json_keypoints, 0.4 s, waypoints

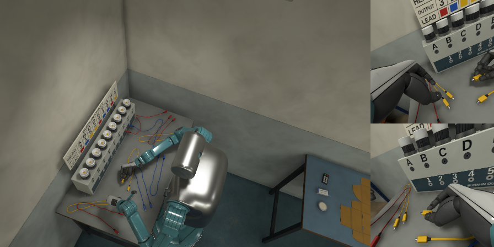R 444 33 64, -2 83 -55, 99 -7 -13, 0, tips 14 35 124, 17 56 126, 6 44 66. L 416 186 136, 9 -31 -94, -99 -15 -5, 12, tips 15 -28 124, 15 -66 125, 6 -44 74. Base. Camera 76 561 1726, 6 -55 -83, -94 -31 14
{"right": {"points": [445.8, -66.7, 130.1, 434.0, 33.9, 64.8, 453.9, 32.5, 62.2], "thumb": [13.7, 34.6, 123.8], "index": [16.8, 55.6, 125.7], "middle": [6.1, 43.7, 65.8]}, "left": {"points": [404.8, 223.5, 249.0, 400.1, 183.4, 134.8, 431.8, 188.1, 136.4], "thumb": [15.0, -27.8, 124.1], "index": [15.2, -65.9, 125.3], "middle": [6.3, -43.6, 74.1]}, "base": [0.0, 0.0, 0.000]}

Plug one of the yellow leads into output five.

{"right": {"points": [433.3, -119.8, 138.4, 450.5, -16.7, 78.6, 467.5, -25.2, 72.2], "thumb": [18.2, 61.8, 112.1], "index": [21.3, 27.4, 111.5], "middle": [6.1, 44.7, 62.3]}, "left": {"points": [404.6, 223.4, 248.7, 400.0, 183.5, 134.5, 431.6, 188.2, 136.1], "thumb": [14.8, -27.7, 124.1], "index": [14.6, -66.0, 125.6], "middle": [6.2, -43.5, 74.1]}, "base": [0.0, -0.1, 0.000]}
